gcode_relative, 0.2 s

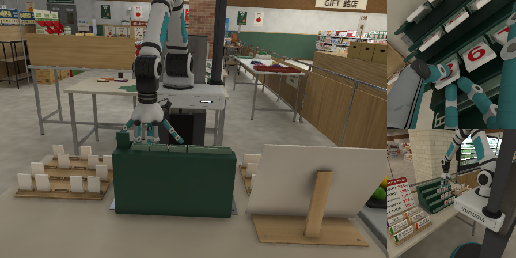R 528 -65 159, 0 0 -100, 100 1 0, 18, tips 0 -17 146, 105 -34 136, 10 14 147, -10 14 147, -107 -35 134. Base. Camera 1388 75 531, -94 1 -34, -1 100 4

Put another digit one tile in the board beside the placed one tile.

G91 G1 X-1.8 Y-7.4 Z30.2 A0.0 B0.0 C0.0 S17.8
M100 (index) 1.2 -0.2 -0.7
M100 (little) -2.3 -1.1 -2.1
